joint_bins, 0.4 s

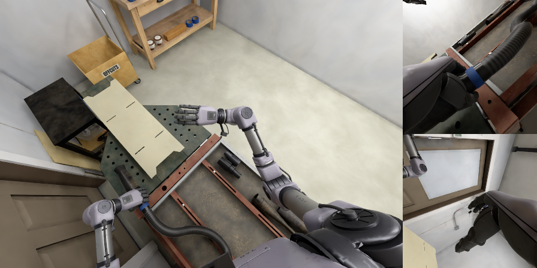R joints 9 13 105 104 -65 -102, 522 -82 1163, 60 71 -36, -26 60 75, 88, tips 15 -5 125, 25 98 126, 5 98 126, -15 98 122, -38 93 108. L joints -9 21 99 61 -87 -79, 312 265 865, -9 -8 -99, -14 99 -6, 17, tips 20 -29 121, 22 -62 123, 5 -60 123, -12 -65 121, -36 -85 110. Torso joints 624. Base. Camera 213 -24 1713, 36 -16 -92, -40 -91 0

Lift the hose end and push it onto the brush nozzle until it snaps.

128 128 128 128 128 128 233 128 128 128 128 128 128 128 128 128 128 128 128 128 128 128 138 118 91 120 139 102 5 128 128 128 128 128 128 128 128 128 128 128 128 128 128 128 128 128 128 128
